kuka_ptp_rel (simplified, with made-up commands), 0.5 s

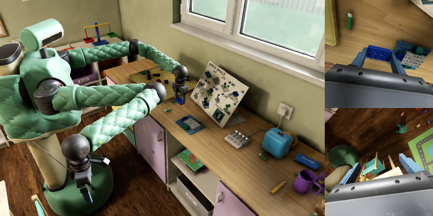R joints 94 13 78 123 81 97 43, 259 -764 958, 0 0 -100, 0 -100 0, 110. L joints 91 16 -93 84 91 -87 91, 826 -100 823, -1 1 -100, 39 -92 -1, 62. Torso joints 509. Camera 420 -1374 1712, 18 79 -58, 97 -24 -3

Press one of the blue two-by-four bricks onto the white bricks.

R: PTP_REL {A1 0.15, A2 -0.08, A3 -0.35, A4 0.10, A5 -0.26, A6 0.13, A7 -0.07}
L: PTP_REL {A1 -1.03, A2 -12.98, A3 0.44, A4 -15.45, A5 -0.58, A6 0.03, A7 -4.02}
L: GRIP(52.7)
SET_torso({t1 -2.3})
